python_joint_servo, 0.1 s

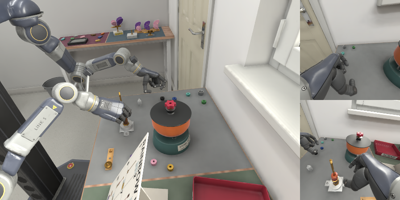R joints 31 31 -77 111 9 -74 74, 456 33 127, 6 49 -87, 99 -11 1, 24, tips 15 20 124, 15 74 125, 6 43 74, -10 41 66, -22 39 59. L joints 58 30 -62 95 23 -62 50, 572 244 93, 25 -43 -87, -87 -50 0, 29, tips 16 -16 107, 16 -77 108, 6 -43 74, -10 -40 66, -21 -39 60. Torso joints 550. Base. Camera 676 -497 585, -15 80 -58, 99 12 -8
right.servo_j([0.541, 0.546, -1.349, 1.930, 0.164, -1.289, 1.288])
right.gripper.move(0.024)
right.move_thumb(0.015, 0.020, 0.124)
right.move_index(0.015, 0.074, 0.125)
right.move_middle(0.006, 0.043, 0.074)
right.move_ring(-0.010, 0.041, 0.066)
right.move_little(-0.022, 0.039, 0.059)
left.servo_j([1.020, 0.524, -1.078, 1.659, 0.402, -1.085, 0.869])
left.gripper.move(0.029)
left.move_thumb(0.016, -0.016, 0.107)
left.move_index(0.016, -0.077, 0.108)
left.move_middle(0.006, -0.043, 0.074)
left.move_ring(-0.010, -0.040, 0.066)
left.move_little(-0.021, -0.039, 0.060)
torso.move(0.550)
base.move(0.000, 0.000, 0.000)

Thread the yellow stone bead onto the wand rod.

right.servo_j([0.656, 0.461, -1.386, 1.922, 0.053, -1.276, 1.320])
right.move_middle(0.006, 0.044, 0.074)
right.move_little(-0.022, 0.039, 0.060)
left.servo_j([1.020, 0.523, -1.079, 1.656, 0.401, -1.082, 0.868])
left.gripper.move(0.030)
left.move_thumb(0.015, -0.016, 0.107)
left.move_index(0.016, -0.077, 0.107)
left.move_ring(-0.010, -0.040, 0.065)
torso.move(0.551)
